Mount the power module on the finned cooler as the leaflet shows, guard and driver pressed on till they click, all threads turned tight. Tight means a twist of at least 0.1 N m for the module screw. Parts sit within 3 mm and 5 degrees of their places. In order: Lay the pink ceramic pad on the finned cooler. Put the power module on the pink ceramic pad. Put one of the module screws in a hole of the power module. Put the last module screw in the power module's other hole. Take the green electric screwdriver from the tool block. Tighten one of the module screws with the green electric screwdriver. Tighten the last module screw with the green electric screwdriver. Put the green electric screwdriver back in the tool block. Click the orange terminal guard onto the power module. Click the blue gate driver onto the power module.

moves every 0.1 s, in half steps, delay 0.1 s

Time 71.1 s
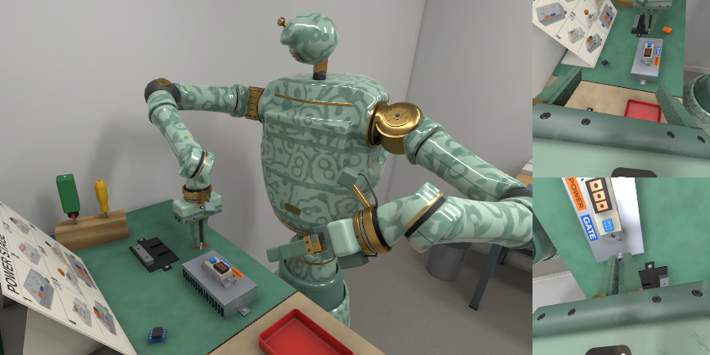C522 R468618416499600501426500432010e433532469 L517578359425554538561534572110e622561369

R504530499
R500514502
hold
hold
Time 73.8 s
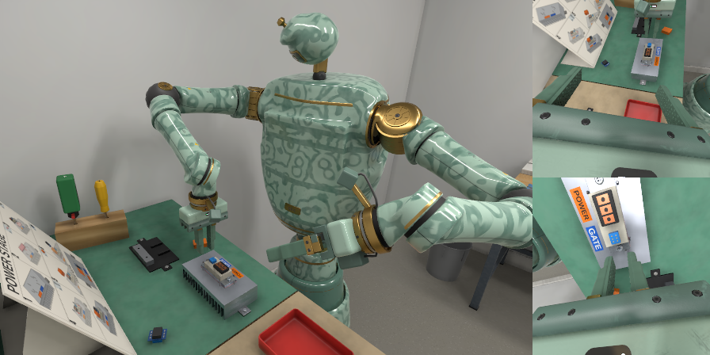C522 R467615417500600500422500437020e431528473 L517578359425554538561534572110e622561369

R425410527500548500540
R412422533500556500540
R401436535502558498536
R395446535502560498500
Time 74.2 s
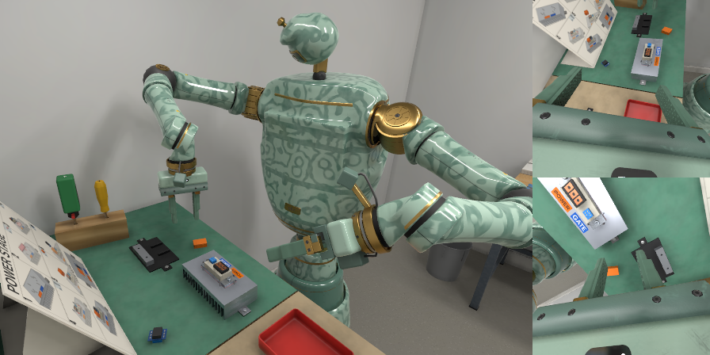C522 R450597422500600499405500469064e425519489 L517578359425554538561534572110e622561369

R392452537502560500500
R390458538502558502500
R388462540502558500500
R386466540500560500500
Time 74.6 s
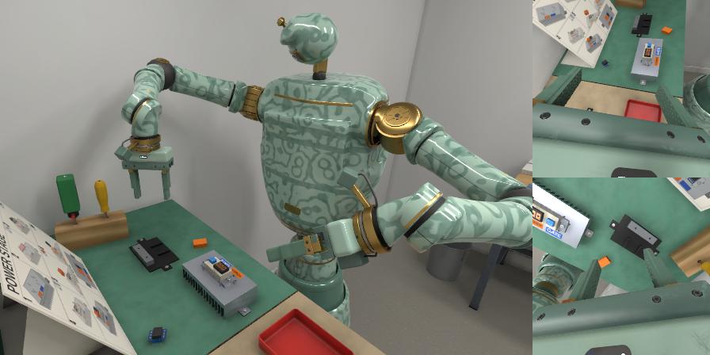C522 R427587430500600500401500512064e422517502 L517578359425554538561534572110e622561369

R386470540500560502500
R384472539502560502500e500492520
R383474541502560500500
R384476539502558502500
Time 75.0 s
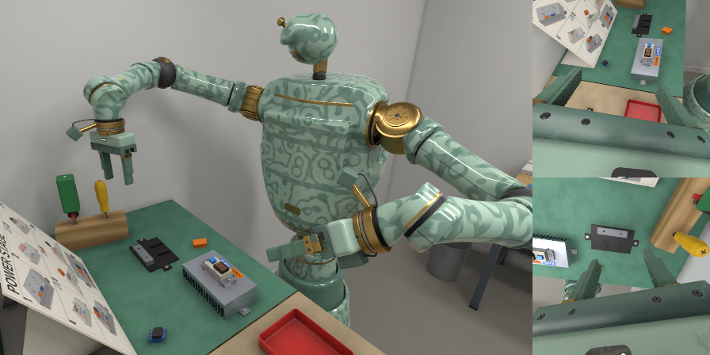C522 R403580438501600500416501554064e422516508 L517578359425554538561534572110e622561369

R383482541502556502500
R384488539502552502500
R392498537500542502500
R406510531500528502500
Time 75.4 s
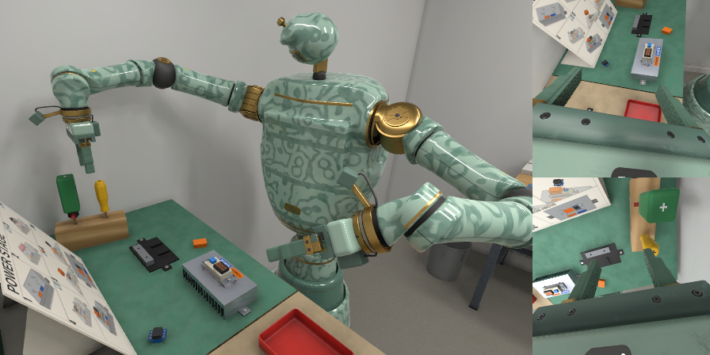C522 R378576447501600499443501582064e421519504 L517578359425554538561534572110e622561369

R432522523502514502500
R465532511
R489528504
R498514502
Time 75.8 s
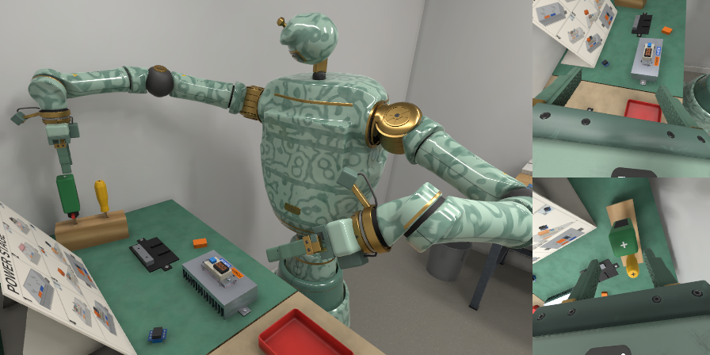C522 R366581451501600500452500588064e421524498 L516578359425554538561534572110e622561369

hold
R500500500500500500500
hold
hold
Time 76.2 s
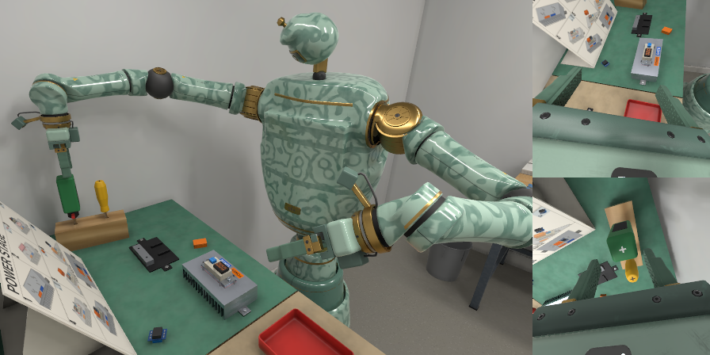C522 R366582451500600500452500587064e421524498 L517578359425554538561534572110e622561369

R494510501502498500500
R488524500
R488542500502498500500
R492558500
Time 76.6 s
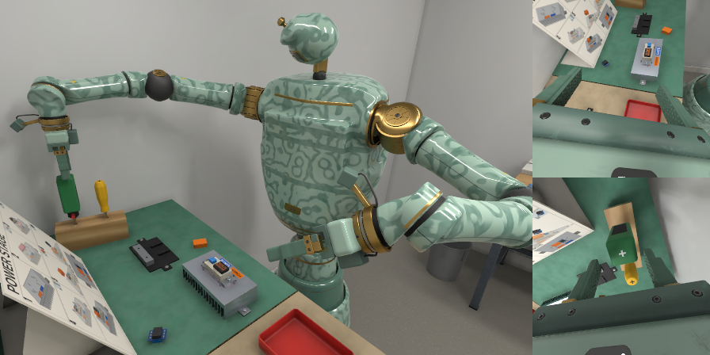C522 R365586451500600501451499587064e421528495 L517578359425554538561534572110e622561369

R496564501
R500562502
R500548502
R500532502
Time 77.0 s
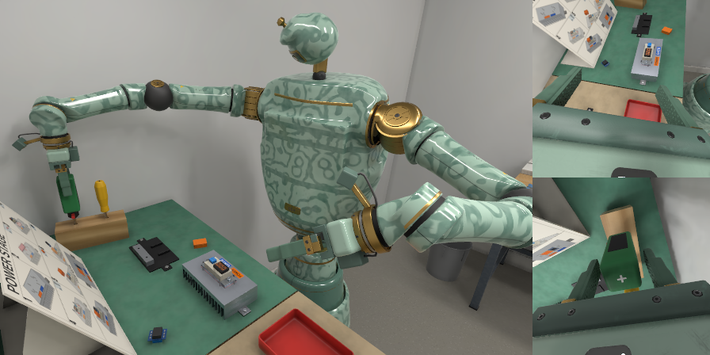C522 R364599451500600502450499587064e421535494 L516578359425554538561534572110e622561369

R500514500
R502504500
hold
hold
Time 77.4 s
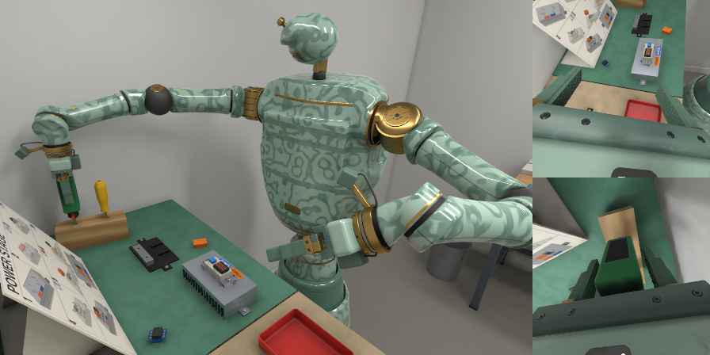C522 R364602451500600501450499587064e421536494 L517578359425554538561534572110e622561369

R500498502500500500460
R500498502500500500460
R500498500500498500460
R500498500500498500490
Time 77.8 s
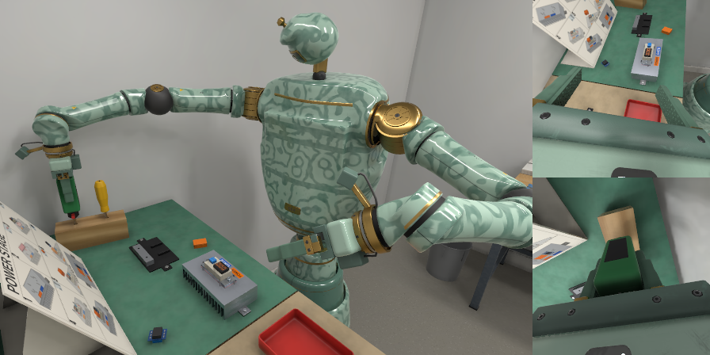C522 R364602451500600501450499587041e421536494 L516578359425554538561534572110e622561369

R502496500500500500490
R502480500500502502490
R500458500
R500438500500500500500
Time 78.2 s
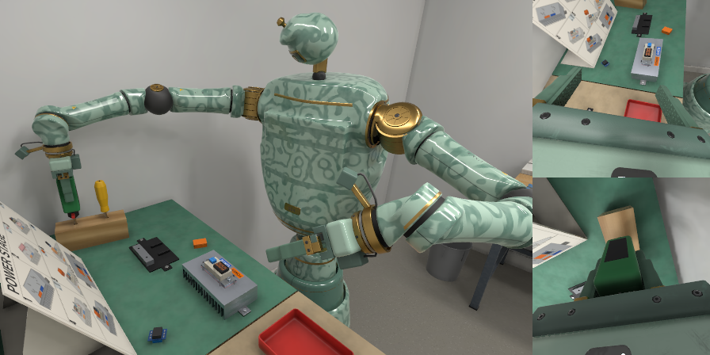C522 R364600451500600502450498587042e421534494 L516578359425554538561534572110e622561369

R500426500
R502422500
R506426499
R526436491
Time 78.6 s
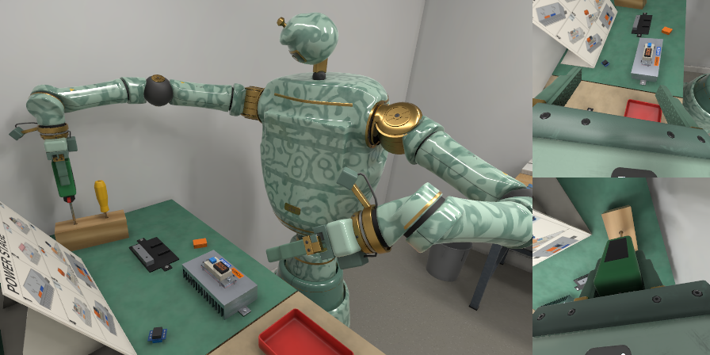C522 R364585451500600502450498587042e422526494 L516578359425554538561534572110e622561369

R553448482
R581460476
R598472469
R607482465
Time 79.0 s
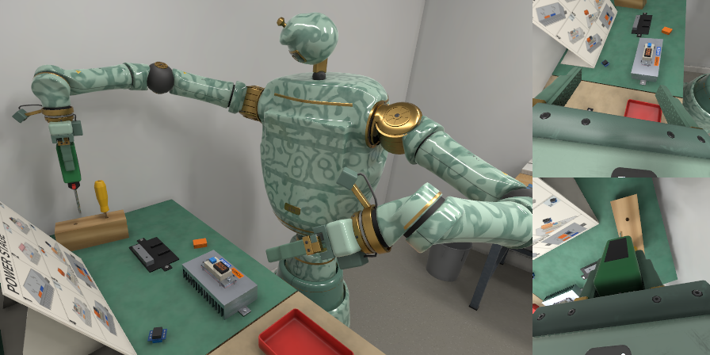C522 R376576447499600502450498587042e422517504 L516578359425554538561534572110e622561369

R609488466e505476524
R609492466498500498500e505480513
R609496466e504486501
R610496464e504492493
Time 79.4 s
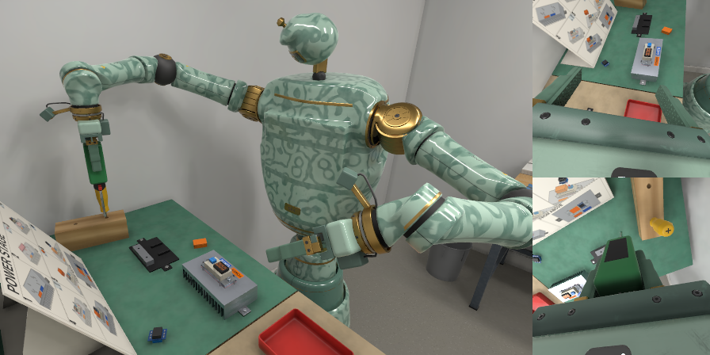C522 R399574439499600501450499587042e423513507 L516578359425554538561534572110e622561369

R610498464e506490483
R610500464
R608500463
R610502464
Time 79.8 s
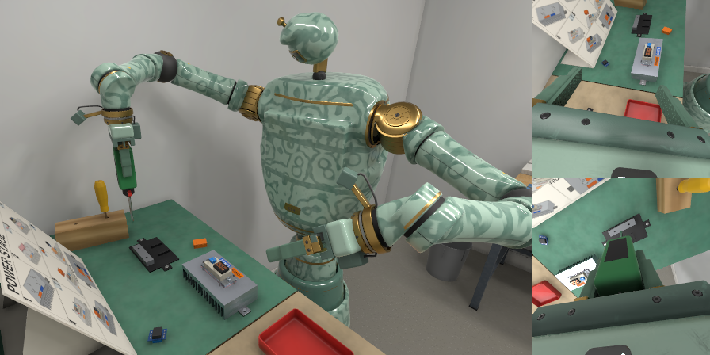C522 R422574432499600501450499587042e424511502 L516578359425554538561534572110e622561369

R609504466
R609506466498500498500
R610508464
R608512463
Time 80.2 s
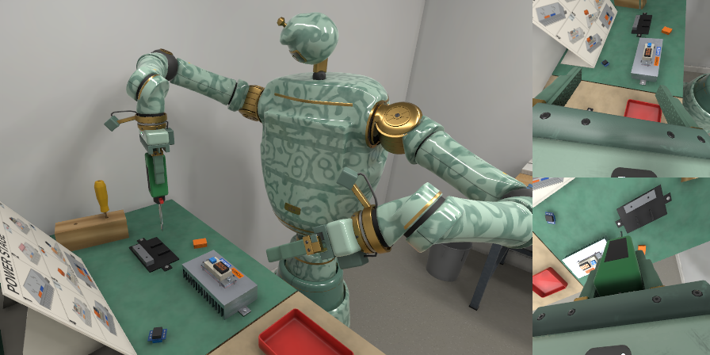C522 R444575424499600501450499587042e427511491 L516578359425554538561534572110e622561369

R607516465
R596526469
R581536474
R552538484
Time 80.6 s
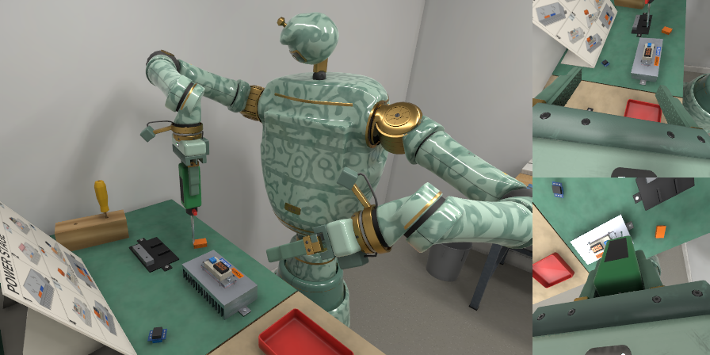C522 R465580417499600501450499587042e432513478 L517578359425554538561534572110e622561369

R524532495
R506520499
hold
hold
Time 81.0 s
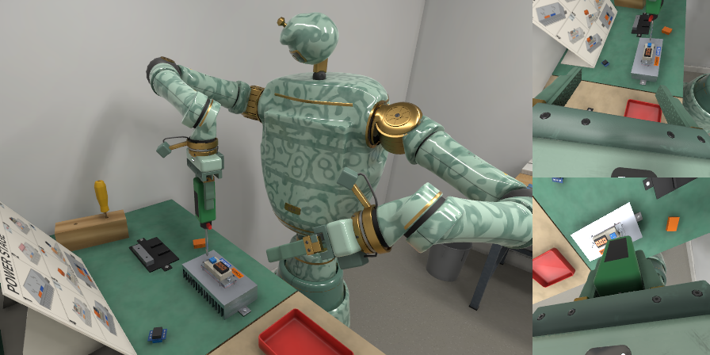C522 R469586415500600500450500587042e432516475 L516578359425554538561534572110e622561369

hold
R502504500
R504510501
R502510500
R502510500
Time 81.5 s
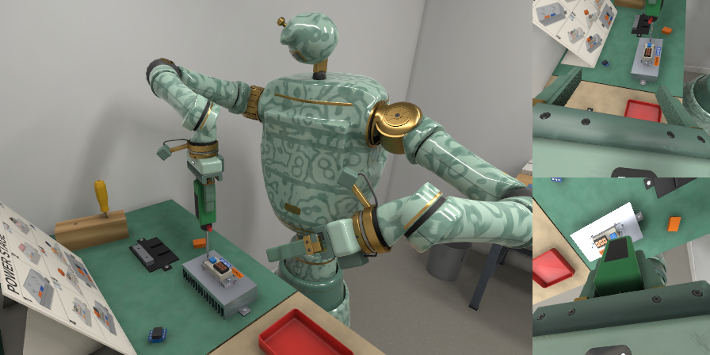C522 R470588415500600501450500587042e432517475 L516578359425554538561534572110e622561369

R502512500e503502495
R502514500e501504496
R500518500e498508498
R500520500
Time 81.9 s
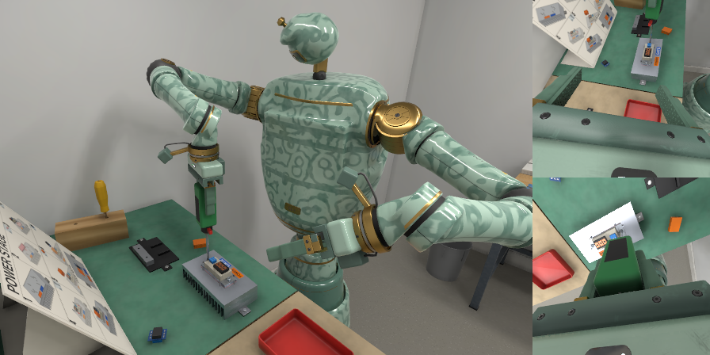C522 R470589415499600501450499587042e433517474 L517578359425554538561534572110e622561369

hold
hold
hold
R500520502
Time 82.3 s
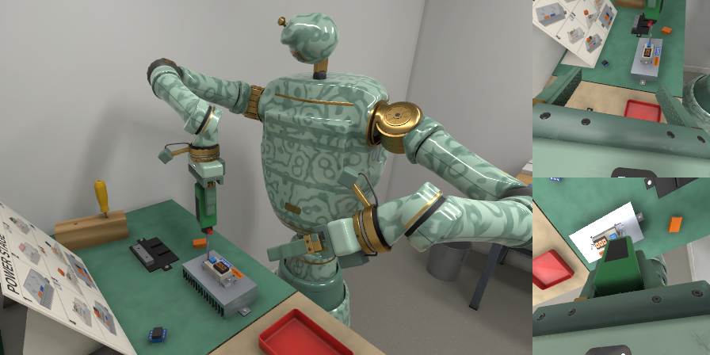C522 R470589415499600501450499587042e433517474 L517578359425554538561534572110e622561369

hold
hold
hold
R500520500
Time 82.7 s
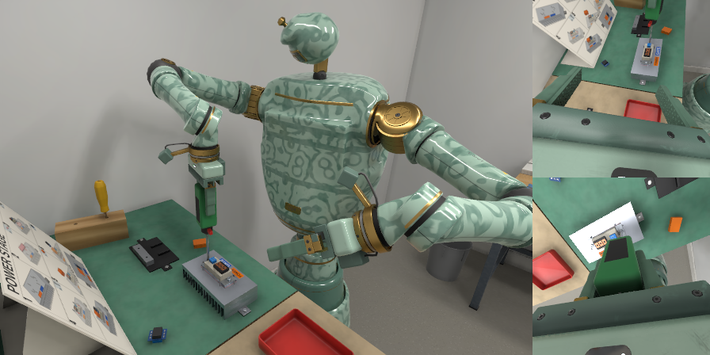C522 R470590415499600501450499587042e433517474 L517578359425554538561534572110e622561369

hold
hold
hold
hold
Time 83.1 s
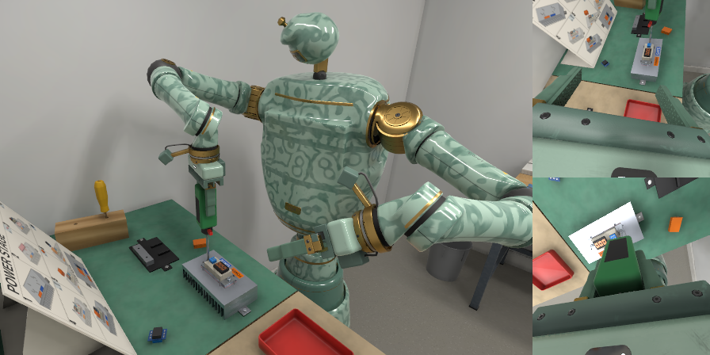C522 R470590415499600501450499587042e433517474 L517578359425554538561534572110e622561369

hold
hold
hold
hold
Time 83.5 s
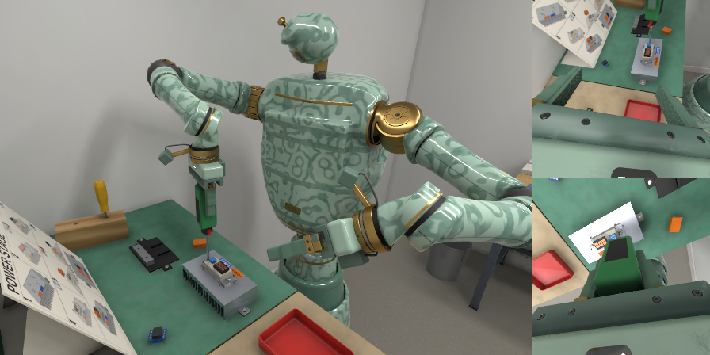C522 R470590415499600501450499587042e433517474 L517578359425554538561534572110e622561369

hold
R498516500
hold
hold
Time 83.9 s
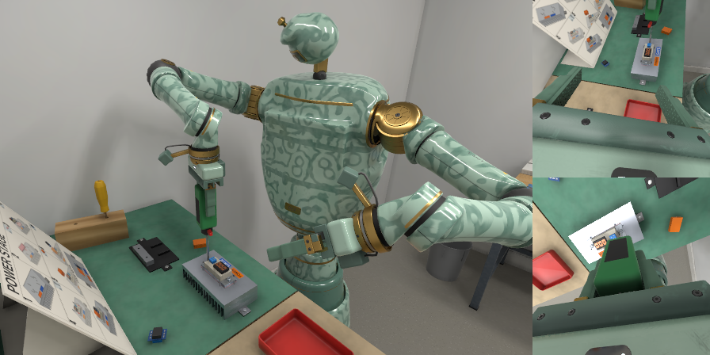C522 R470590415500600501450499587042e433518474 L517578359425554538561534572110e622561369

hold
hold
R500514500
hold
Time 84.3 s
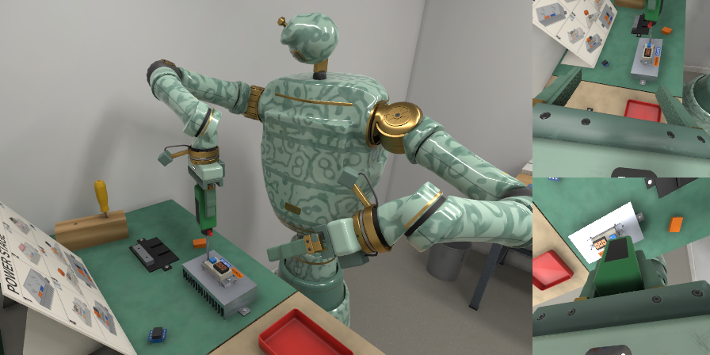C522 R470591415500600501450499587042e433518474 L517578359425554538561534572110e622561369

R500514500
hold
hold
hold
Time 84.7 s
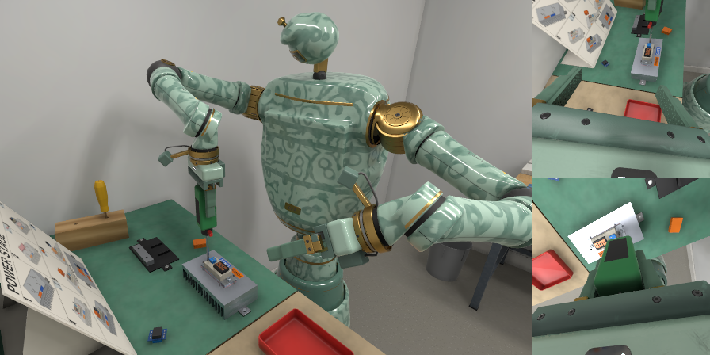C522 R470591415500600501450499586042e433518474 L517578359425554538561534572110e622561369

hold
hold
hold
hold
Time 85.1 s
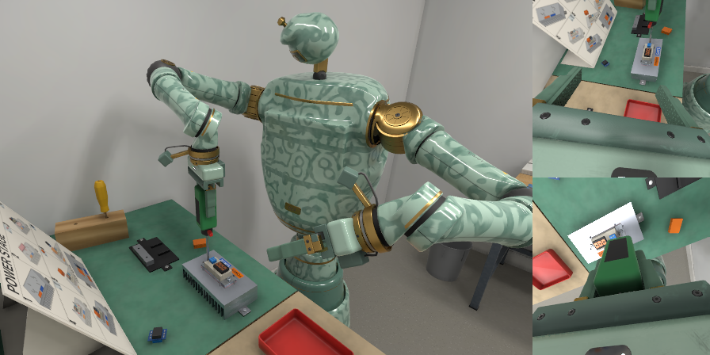C522 R470591415500600501448499586042e433518474 L517578359425554538561534572110e622561369

R500504502498504500500
R500496502498502500500
R500490500498500500500
R500482500498496500500
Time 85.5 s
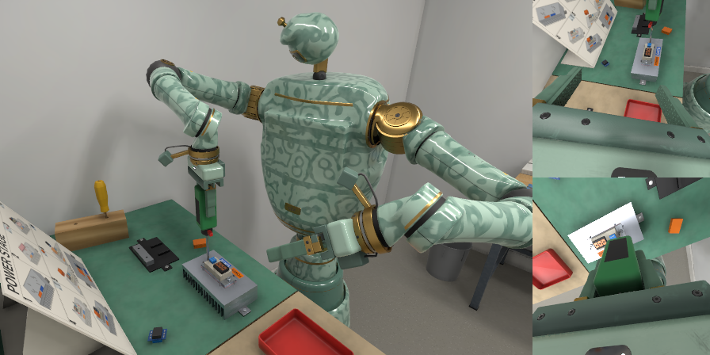C522 R470591415500600501448499586042e432518474 L516578359425554538561534572110e622561369

R500470500
R504462499
R515458487
R531452468502502500500
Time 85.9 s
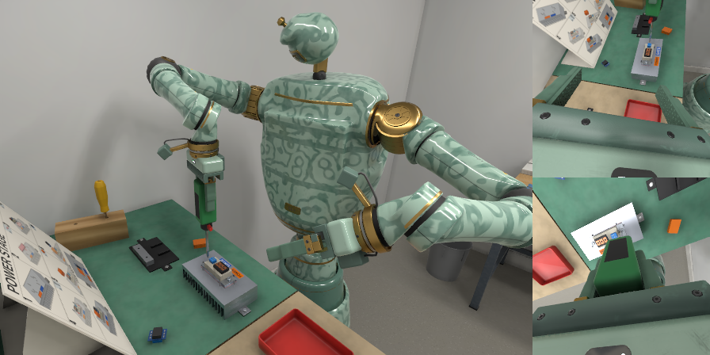C522 R470585415500600500447500585042e434514474 L517578359425554538561534572110e622561369

R552460447500504500500
R564480436500504500500
R557508440
R544528454498502500500
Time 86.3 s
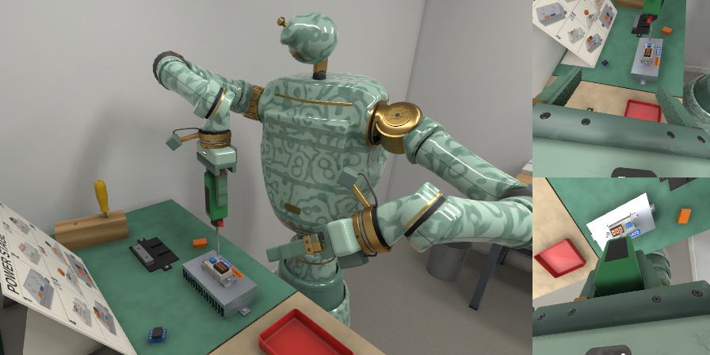C522 R481579403500600501449499586042e445513462 L517578359425554538561534572110e622561369

R523536476
R508534493
R500520500
hold
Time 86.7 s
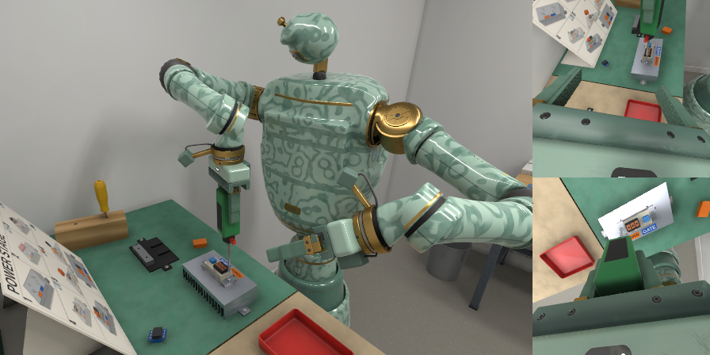C522 R486586398500600500450500586042e447517458 L516578359425554538561534572110e622561369

hold
hold
hold
R499504504
R499510506
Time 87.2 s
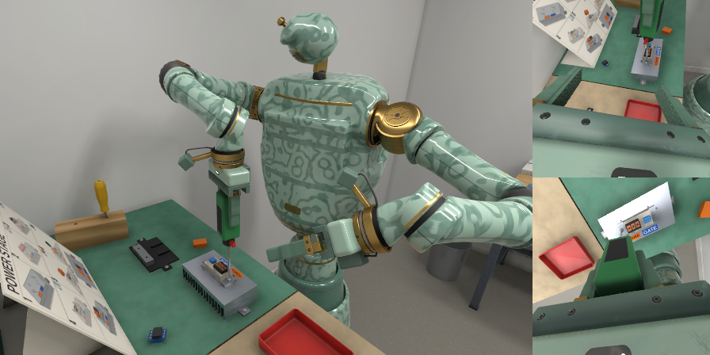C522 R486587398500600500450500586042e447517458 L517578359425554538561534572110e622561369

R499512504
R500510502
R500512500
R502514500
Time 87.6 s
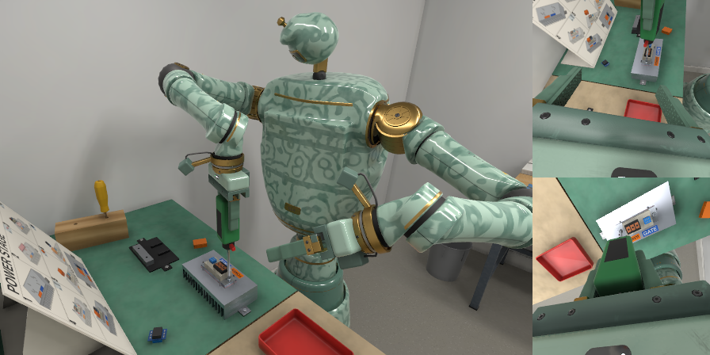C522 R485589399500600500450500586042e446519458 L517578359425554538561534572110e622561369

R500518502
R500520502
hold
hold
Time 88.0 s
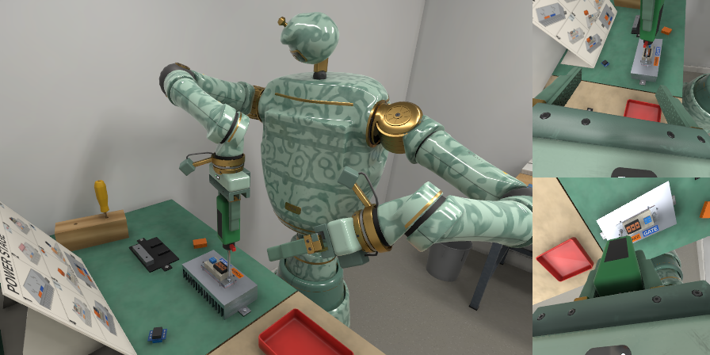C522 R486589399500600499450500586042e446519458 L517578359425554538561534572110e622561369

hold
R498520502
hold
hold
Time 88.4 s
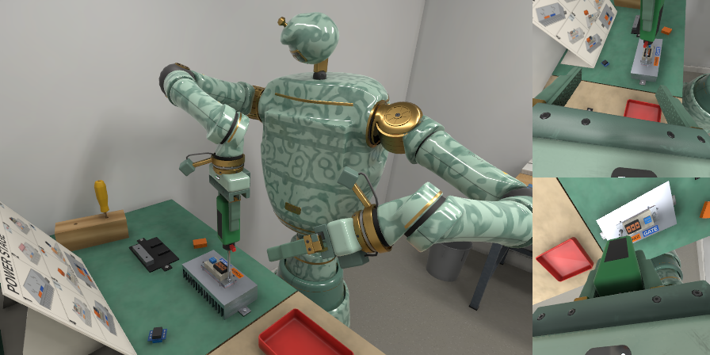C522 R486590399500600499450501586042e446519458 L517578359425554538561534572110e622561369

hold
hold
hold
R500518502
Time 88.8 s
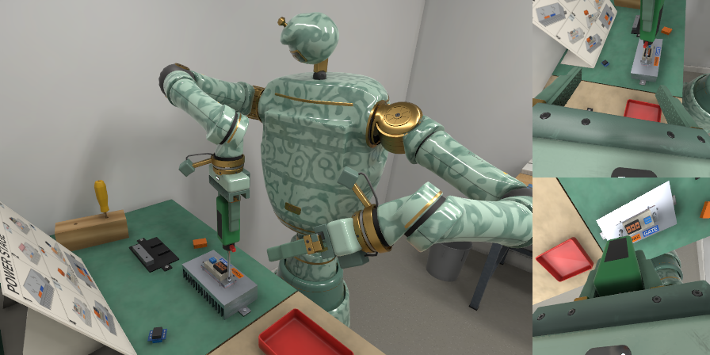C522 R486590399500600499450500586042e446519458 L517578359425554538561534572110e622561369

hold
R500518500
hold
R498518502
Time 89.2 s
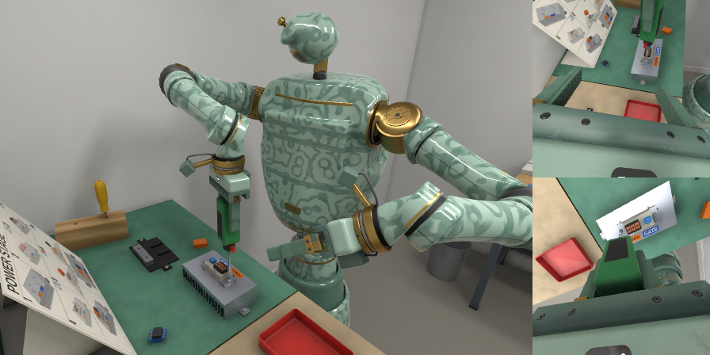C522 R486590399500600500450500586042e446519457 L517578359425554538561534572110e622561369

hold
hold
hold
hold
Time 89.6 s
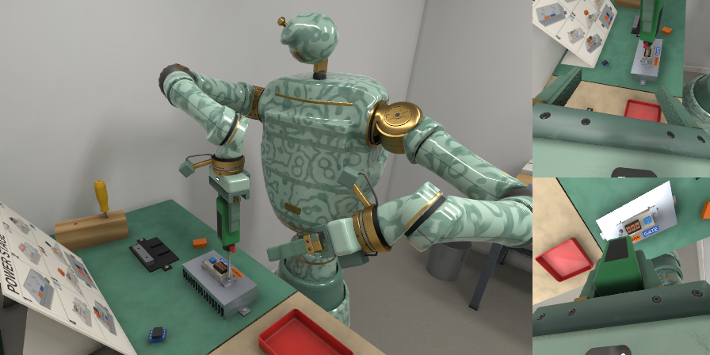C522 R486590399500600499450500586042e446520458 L517578359425554538561534572110e622561369

hold
R500516502
hold
hold
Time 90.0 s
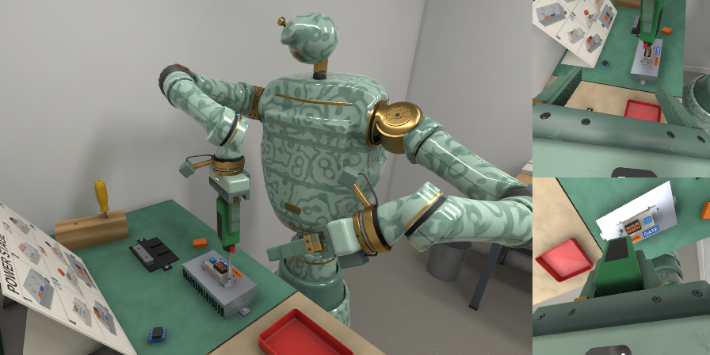C522 R486590399500600499449500586042e446520457 L517578359425554538561534572110e622561369

hold
hold
hold
hold
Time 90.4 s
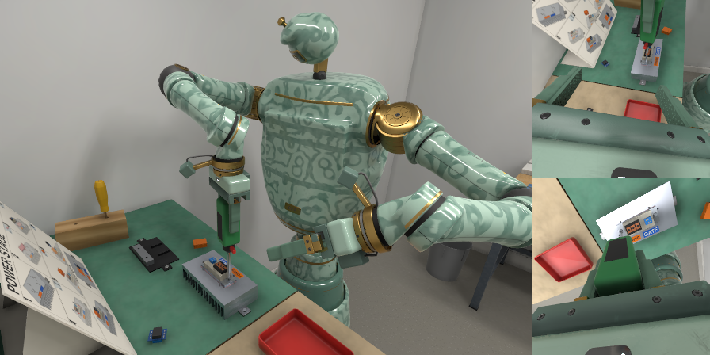C522 R486591399500600499449500586042e446520457 L517578359425554538561534572110e622561369

R498514502
hold
hold
hold
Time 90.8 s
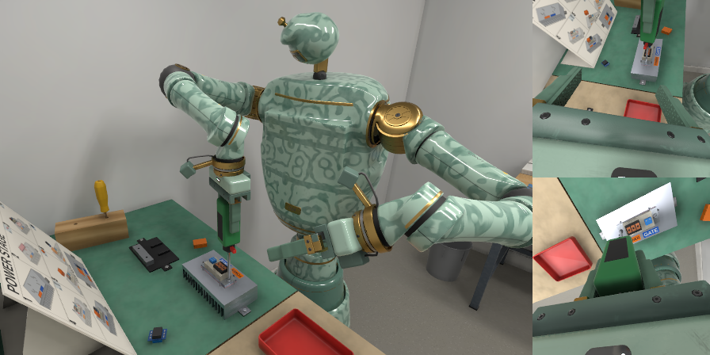C522 R486591399500600499448500585042e446520457 L517578359425554538561534572110e622561369

hold
R498506502
R500496502
R500490502502500500500
R500482502502498500500
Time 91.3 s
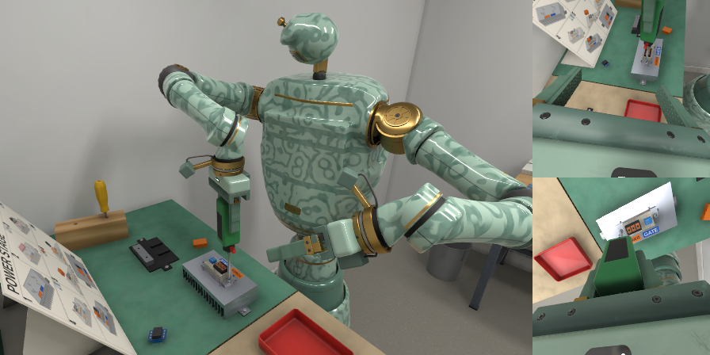C522 R486591399500600500448500585042e446520458 L516578359425554538561534572110e622561369

R500470502502498500500
R497464504500498500500
R475458511
R448454522
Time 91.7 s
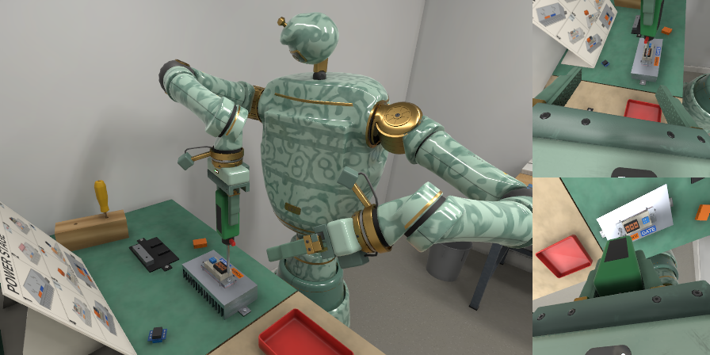C522 R483584400500600500447500585042e445515460 L517578359425554538561534572110e622561369

R426460534
R410468541
R403476543
R401482543500502500500
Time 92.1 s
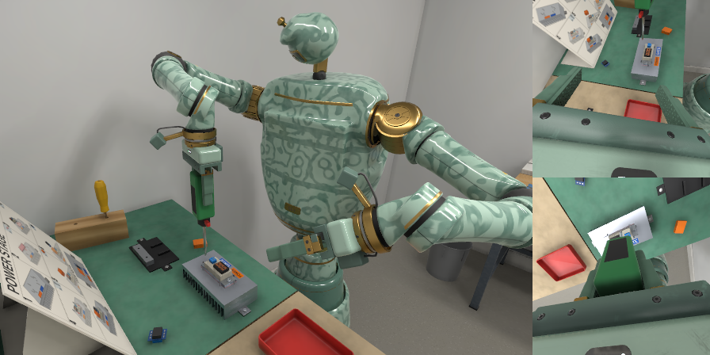C522 R465577407501600500447500585042e436512473 L517578359425554538561534572110e622561369

R401486543
R401488543
R399490544502502502500
R399490544
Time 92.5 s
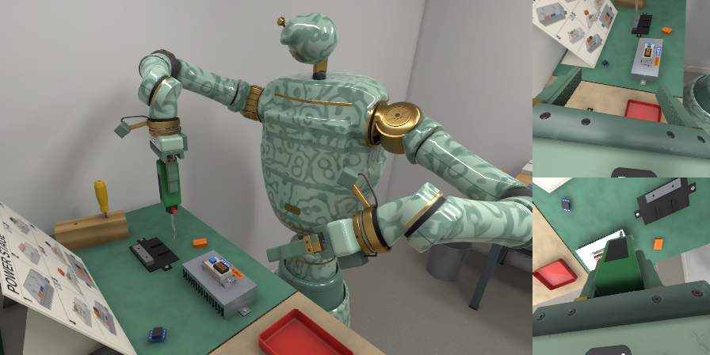C522 R444574417501600500448500585042e428511487 L517578359425554538561534572110e622561369

R401492543
R399494542
R399494544
R399496544
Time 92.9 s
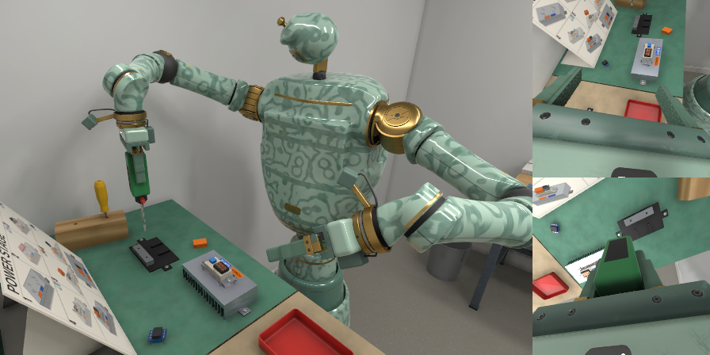C522 R422573426500600500448500586042e425512498 L516578359425554538561534572110e622561369

R399498544500502502500
R401498543
R401498543
R399500542
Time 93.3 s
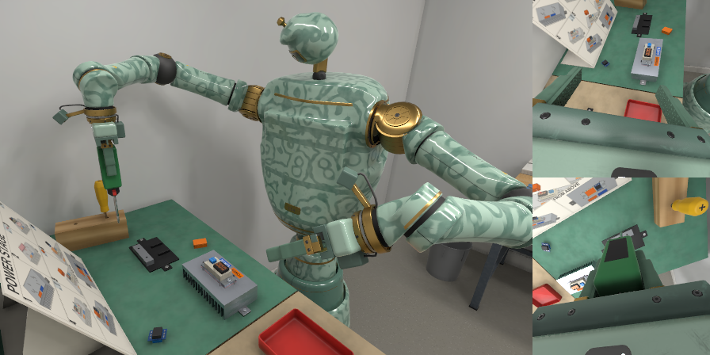C522 R401573435500600500449500586042e423514504 L516578359425554538561534572110e622561369

R401502543500502500500
R401504543
R401508543
R404512541
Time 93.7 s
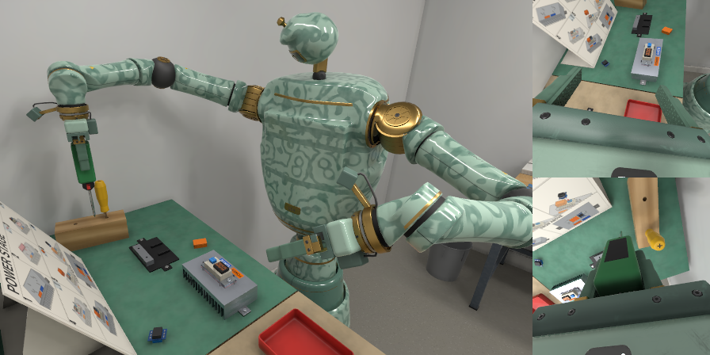C522 R380575444501600500450501586042e422518503 L516578359425554538561534572110e622561369

R413520537
R426530530
R456534517
R482530507
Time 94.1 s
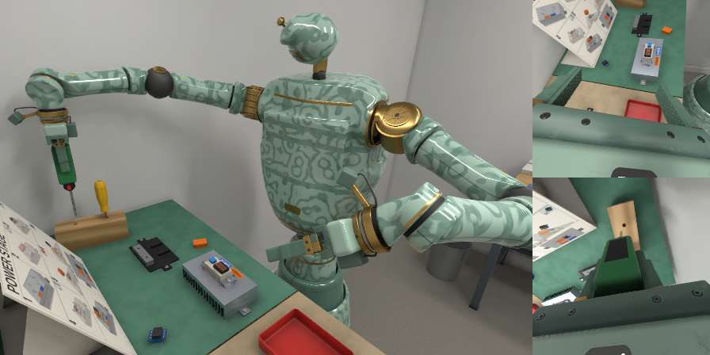C522 R364581451501600500450500586042e422525495 L516578359425554538561534572110e622561369

R498516502
hold
R502498500
hold
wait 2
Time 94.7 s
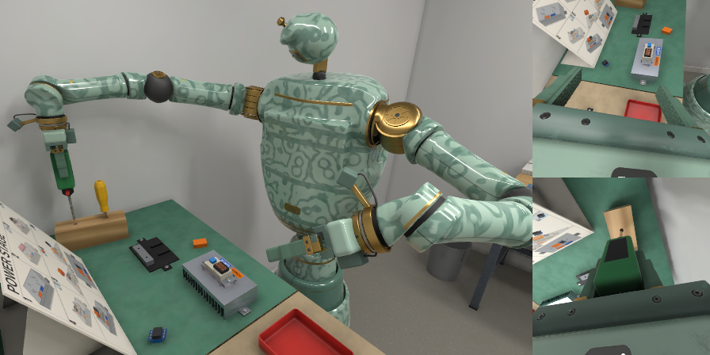C522 R364584451500600500450500586042e421527495 L516578359425554538561534572110e622561369

hold
R504498501
hold
R502496500
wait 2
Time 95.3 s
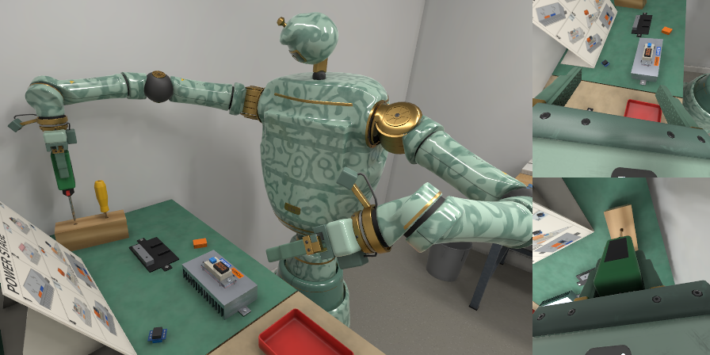C522 R364584451500600500450500586042e421527495 L516578359425554538561534572110e622561369

R500502502
R499508504
R499514504
R500518502
